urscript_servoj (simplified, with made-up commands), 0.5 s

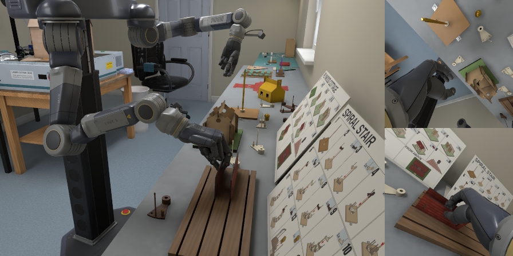R joints 52 26 -55 96 25 -51 -3, 590 -215 75, 36 7 -93, 91 18 37, 0, tips 16 42 124, 24 54 125, 9 54 125, -9 40 60, -21 39 54. L joints 73 96 -84 81 118 -102 113, 427 318 237, -1 -85 -53, 26 -52 82, 21, tips 15 -29 125, 23 -65 125, 6 -65 125, -10 -40 66, -21 -39 60. Torso joints 560. Base. Camera 817 -878 438, -40 85 -35, 91 42 0
right: servoj([0.9061, 0.4502, -0.9672, 1.6806, 0.4375, -0.8959, -0.0511])
right: rq_move(255)
right: set_thumb([0.016, 0.042, 0.124])
right: set_index([0.024, 0.054, 0.125])
right: set_middle([0.009, 0.054, 0.125])
right: set_ring([-0.009, 0.040, 0.060])
right: set_little([-0.021, 0.039, 0.054])
left: servoj([1.2659, 1.6723, -1.4582, 1.4206, 2.0618, -1.7872, 1.9744])
left: rq_move(198)
left: set_thumb([0.015, -0.029, 0.125])
left: set_index([0.023, -0.065, 0.125])
left: set_middle([0.006, -0.065, 0.125])
left: set_ring([-0.010, -0.040, 0.066])
left: set_little([-0.021, -0.039, 0.060])
set_torso([0.560])
set_base([0.000, 0.000, 0.0000])

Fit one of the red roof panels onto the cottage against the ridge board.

right: servoj([0.8990, 0.4678, -0.9571, 1.6989, 0.4427, -0.9221, -0.0377])
right: set_thumb([0.020, 0.076, 0.106])
right: set_index([0.020, 0.039, 0.117])
right: set_middle([0.004, 0.037, 0.116])
right: set_ring([-0.009, 0.040, 0.058])
right: set_little([-0.020, 0.038, 0.054])
left: set_thumb([0.015, -0.028, 0.125])
set_base([0.000, 0.000, 0.0001])
